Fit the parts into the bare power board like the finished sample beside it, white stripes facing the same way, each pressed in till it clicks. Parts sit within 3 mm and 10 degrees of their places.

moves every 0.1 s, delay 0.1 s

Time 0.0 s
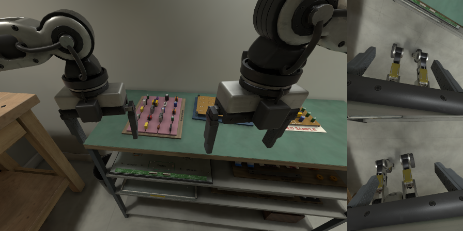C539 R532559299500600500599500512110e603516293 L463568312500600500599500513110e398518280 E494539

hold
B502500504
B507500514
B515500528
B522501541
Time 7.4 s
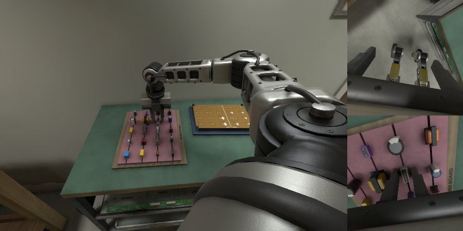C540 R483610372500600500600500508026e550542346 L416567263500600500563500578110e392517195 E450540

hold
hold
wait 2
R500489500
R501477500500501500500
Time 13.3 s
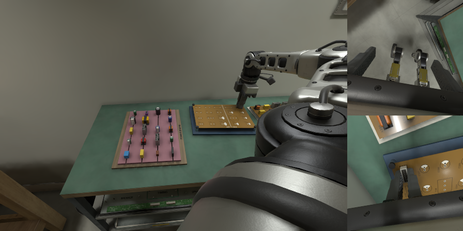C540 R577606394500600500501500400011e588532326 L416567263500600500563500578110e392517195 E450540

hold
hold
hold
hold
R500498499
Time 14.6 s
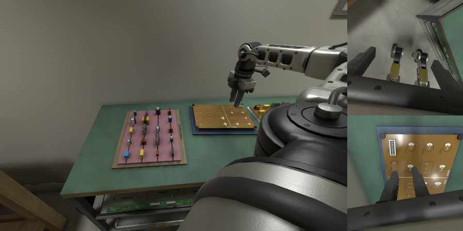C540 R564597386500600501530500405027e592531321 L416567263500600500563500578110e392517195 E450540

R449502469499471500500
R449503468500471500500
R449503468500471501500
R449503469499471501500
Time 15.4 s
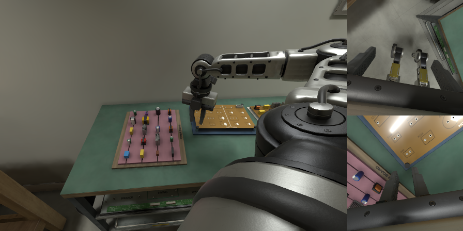C540 R520599358500600501593500463027e586531328 L416567263500600500563500578110e392517195 E450540

R456503473499473500500
R463503477500476501500
R473503483500482501500
R483503490500489500500e486501509
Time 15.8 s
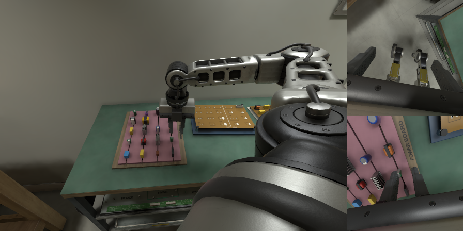C540 R502601347500600500600500501027e574536337 L416567263500600500563500578110e392517195 E450540

R492502495500495500500
hold
hold
hold
hold
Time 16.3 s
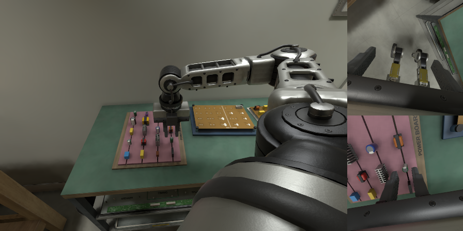C540 R498602345500600500600500508027e570537340 L416568263500600500563500578110e392517195 E450540

R500510500
R500520500
R500518500
R500511501
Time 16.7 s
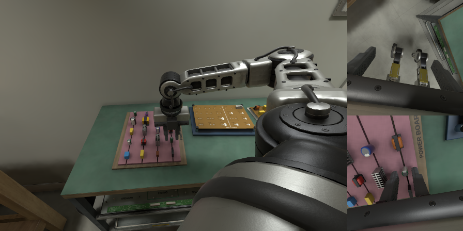C540 R498607345500600500600500508027e569538340 L416568263500600500563500578110e392517195 E450540

hold
R500502500
hold
R500500499500500500473
hold
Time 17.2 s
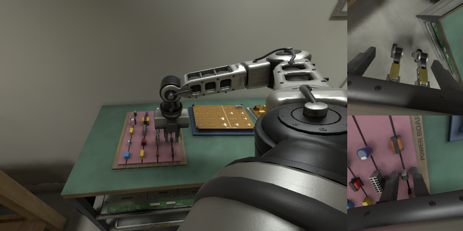C540 R499610345500600500600500508027e569538340 L416568263500600500563500578110e392517195 E450540

hold
hold
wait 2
R500489501
R501478501
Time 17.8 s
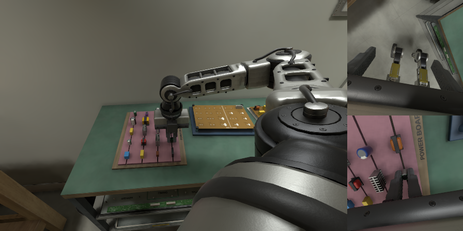C540 R499609345500600500600500508011e569538340 L416568263500600500563500578110e392517195 E450540

R507474503500504500500
R515475507499509500500
R528481514499518500500
R540488521500527500500e531492478
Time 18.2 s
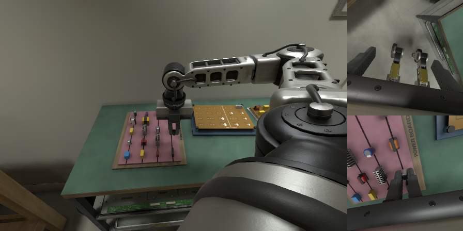C540 R502599347500600500600500501011e573536338 L416568263500600500563500578110e392517195 E450540

R550494525500531500500e534493474
R555498527500532499500e533495472
R557500529500532499500e528495472
R558500529500532500500e523496474
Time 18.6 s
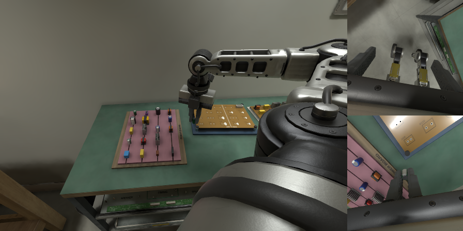C540 R522595357500600500591500458011e587532327 L416567263500600500563500578110e392517195 E450540

R558500529500532500500
R557500529501532499500
R558501529501532499500
R556500528500532500500
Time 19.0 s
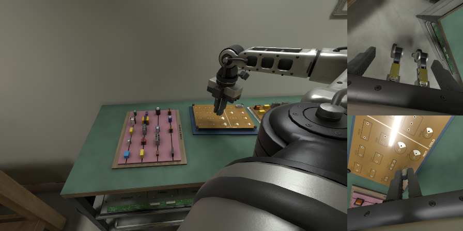C540 R547595370500600500560500420011e595530317 L416567263500600500563500578110e392517195 E450540

R551500525500531500500e502503498
R545501522500529499500
R534508517501524499500
R523516512501517499500
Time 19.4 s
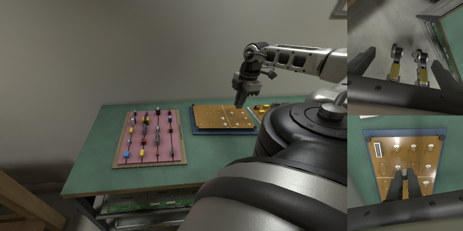C540 R570595382499600499517500401011e597530315 L416567263500600500563500578110e392517195 E450540

R512518507500508499500
R505516503500502500500
R501510501
hold
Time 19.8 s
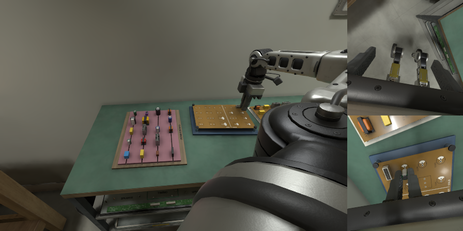C540 R577602385500600500501500400011e595531317 L416567263500600500563500578110e392517195 E450540

hold
hold
R500501499
R500503499
R500504500
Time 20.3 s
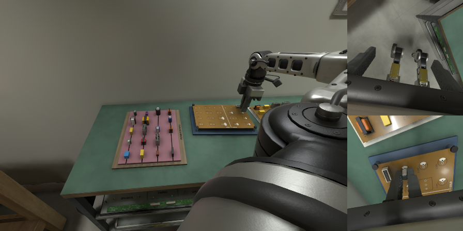C540 R577603385500600500501500400011e595531317 L416567263500600500563500578110e392517195 E450540

R499504501
hold
R500501500
hold
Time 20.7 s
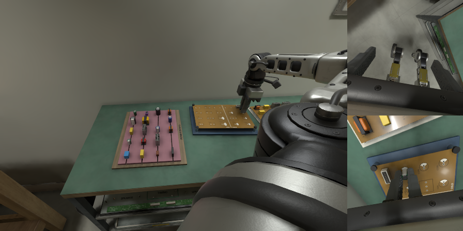C540 R577605385500600500501500400011e595531318 L416567263500600500563500578110e392517195 E450540

hold
R500509499
R500517499
R500518500
R500517500
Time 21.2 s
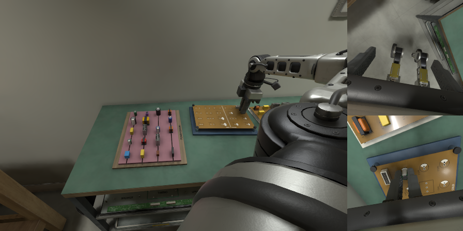C540 R577606386500600502501502400011e595531319 L416568263500600501563499578110e392517196 E450540

R500508500
R500498500
R500496500
R500495500
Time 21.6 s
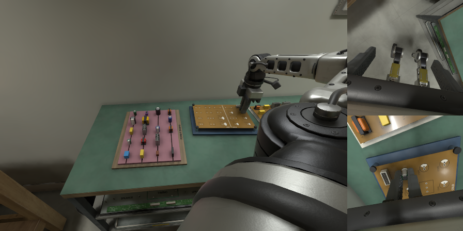C540 R577606385500600500501500400011e595530318 L416567263500600500563500578110e392517195 E450540

hold
hold
R500495500500500500510
R500495500500500500507
R500497499
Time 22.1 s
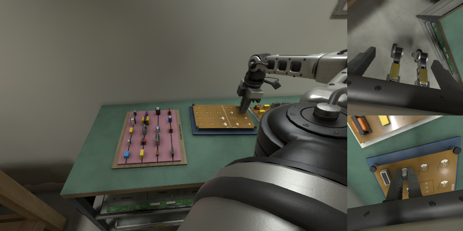C540 R577605385500600500501500400021e595530318 L416567263500600500563500578110e392517195 E450540

hold
R500499500
R500489499
R499481499500500500509e503503497
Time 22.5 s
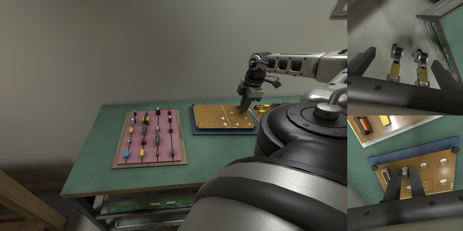C540 R577604385500600500501500400018e595530318 L416567263500600500563500578110e392517195 E450540

R493483500500497500500e501503499
R484490500500493500500
R470496500500487499500
R457499500500481500500
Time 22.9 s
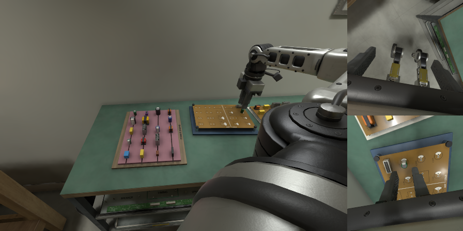C540 R573597385500600500506500400027e595530317 L416567263500600500563500578110e392517195 E450540

R447500500500478500500
R442501500500478500500
R440502500500478500500
R440502500500477500500
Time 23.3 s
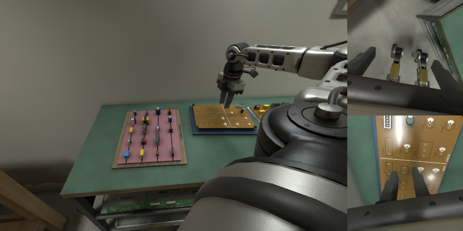C540 R552597385500600500536500407027e590531324 L416567263500600500563500578110e392517195 E450540

R439502500500477500500
R439503500500477500500
R439503500500477500500
R440502500500478500500
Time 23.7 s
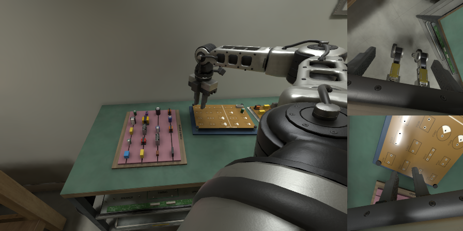C540 R525598384500600500566500425027e577534335 L416567263500600500563500578110e392517195 E450540

R440502500500478501500e457505522
R440502500500477501500e453502520
R440502501500477500500
R440502500500478500500
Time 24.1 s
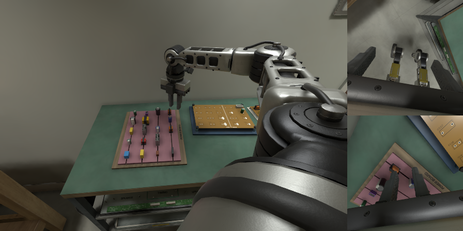C540 R498599384500600500588500452027e558537345 L416567263500600500563500578110e392517195 E450540

R440503500500478500500
R441503500500478501500
R446502500500479501500
R455502500501481500500
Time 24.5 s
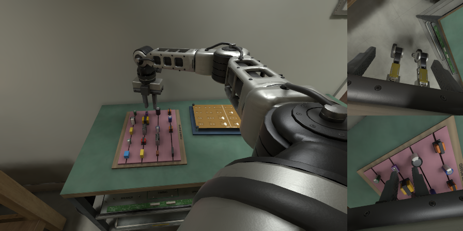C540 R472600384500600499599500485027e534539348 L416567263500600500563500578110e392517195 E450540

R468502500501485500500
R481502500500491501500
R491501500500496501500
hold
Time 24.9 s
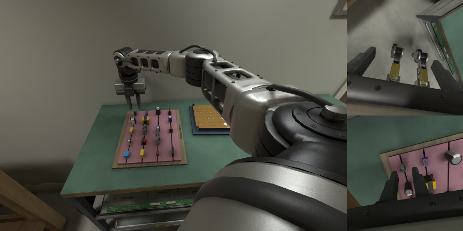C540 R457601384500600499600500507027e518540346 L416567263500600500563500578110e392517195 E450540

hold
hold
hold
R500511501
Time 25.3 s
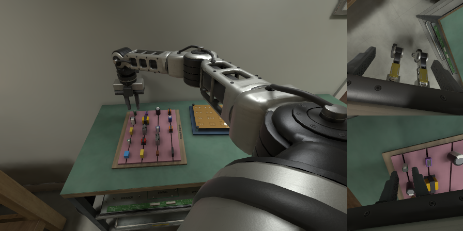C540 R456601384500600500600500508027e518540346 L416567263500600500563500578110e392517195 E450540

R500520501
R501519500
R501511500
R500505500
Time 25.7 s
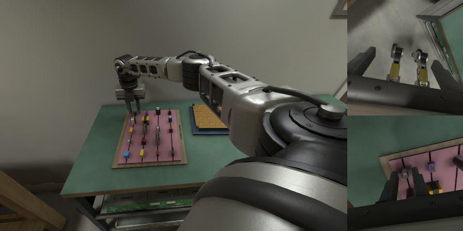C540 R456608384500600500600500508027e517543346 L416567263500600500563500578110e392517195 E450540

hold
R500500500
R500500500500500500473
hold
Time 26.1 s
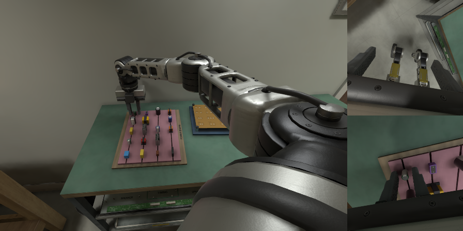C540 R456609384500600500600500508027e517543345 L416567263500600500563500578110e392517195 E450540

hold
hold
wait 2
R500489500
R501478500
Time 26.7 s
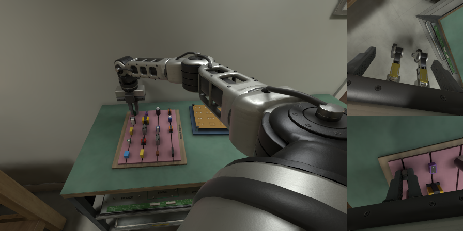C540 R456608384500600500600500508011e517543345 L416567263500600500563500578110e392517195 E450540

R508473499500503500500
R516475499500507500500
R529481498500513500500
R542487497500518500500
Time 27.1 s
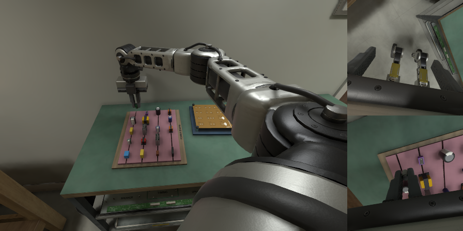C540 R461597384500600500600500501011e522539347 L416567263500600500563500578110e392517195 E450540

R552494496500521500500
R557499495499522500500
R559501495499522499500
R560500495499522499500
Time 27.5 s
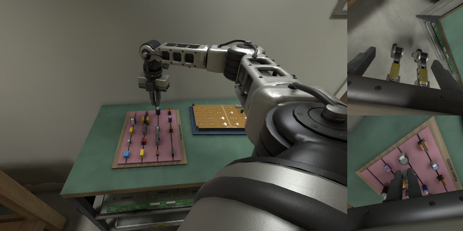C540 R484595382500600500595501469011e545537348 L416567263500600500563500578110e392517195 E450540

R560500495499522500500
R559500495500522500500
R559500495500522500500
R559500495499522500500
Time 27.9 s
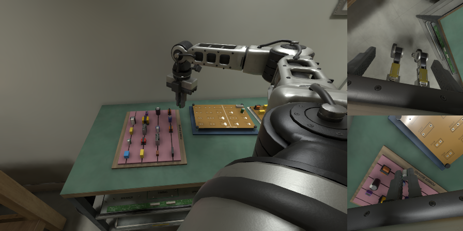C540 R511595380500600501579501439011e568535341 L416567263500600500563500578110e392517195 E450540

R559500496499522500500
R559500496500522499500
R559500495500522499500e532495470
R559500495500522500500e529496469
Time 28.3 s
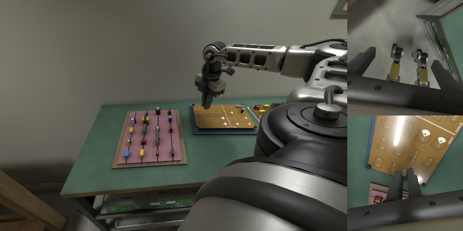C540 R537595378500600500554500416011e585532329 L416567263500600500563500578110e392517195 E450540

R559500496500522500500e525498470
R559500496500522500500
R554500496500522500500
R546501496500520499500
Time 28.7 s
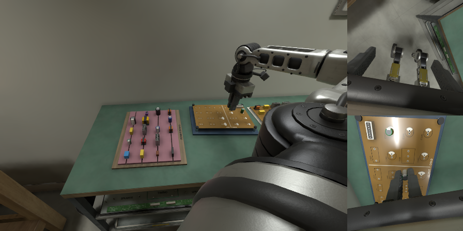C540 R563595377499600500523500403011e597531315 L416567263500600500563500578110e392517195 E450540

R535509497500516499500
R524516498500511500500
R513518499500506500500
R506516500
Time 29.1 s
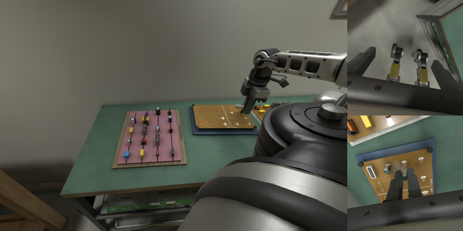C540 R577600375500600500502500400011e600530309 L416567263500600500563500578110e392517195 E450540

R501509500
R500503500
hold
hold
R500501500
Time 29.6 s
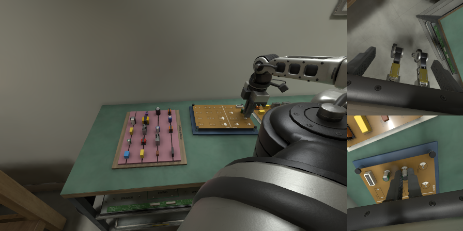C540 R577603375500600500501500400011e600530309 L416567263500600500563500578110e392517195 E450540

R500503500
R500504500
R500504501
hold
